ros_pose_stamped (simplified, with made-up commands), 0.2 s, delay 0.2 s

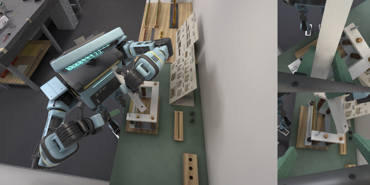R 374 -147 457, -13 70 -71, 54 65 54, 110. L 307 43 400, -44 7 -90, 16 99 0, 32. Base. Camera 703 -197 1084, -42 32 -85, 72 69 -9
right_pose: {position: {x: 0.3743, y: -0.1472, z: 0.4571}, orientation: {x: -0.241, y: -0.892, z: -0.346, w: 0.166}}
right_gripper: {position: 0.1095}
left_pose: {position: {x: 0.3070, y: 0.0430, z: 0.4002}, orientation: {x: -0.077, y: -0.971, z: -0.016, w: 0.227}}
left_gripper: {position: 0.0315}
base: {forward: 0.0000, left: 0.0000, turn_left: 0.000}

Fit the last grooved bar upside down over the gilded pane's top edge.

right_pose: {position: {x: 0.3744, y: -0.1470, z: 0.4568}, orientation: {x: -0.241, y: -0.891, z: -0.345, w: 0.166}}
left_pose: {position: {x: 0.3019, y: 0.0536, z: 0.3777}, orientation: {x: -0.318, y: -0.945, z: -0.026, w: 0.077}}
left_gripper: {position: 0.0000}
base: {forward: 0.0000, left: -0.0001, turn_left: 0.000}
